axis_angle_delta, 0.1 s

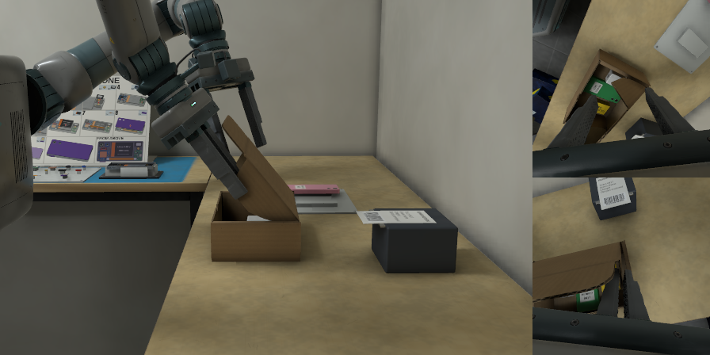R 534 -53 121, 58 3 -81, -25 -94 -22, 8. L 522 148 161, 32 -21 -93, 71 69 9, 82. Base. Camera 619 -1018 335, -4 98 -20, 100 4 0

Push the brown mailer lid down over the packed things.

right position: 0.0 0.0 -0.1; rotation: 0.55 0.38 -0.75 0.2; gripper: 0.8
left position: 0.2 -1.2 2.0; rotation: 0.22 0.22 -0.95 26.3; gripper: 10.0
base: 0.0 0.0 0.0
